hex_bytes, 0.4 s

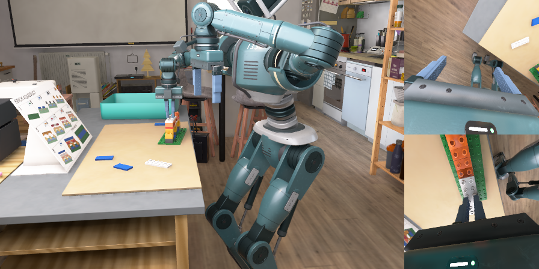R -140 367 1518, 0 100 0, 100 0 -8, 12. L 9 186 997, -1 100 0, -42 -1 91, 110. Base. Camera 487, 0 29 96, 100 2 0

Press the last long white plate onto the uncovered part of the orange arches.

4A67F77227D28024BD9A4800800800800800800000800800800
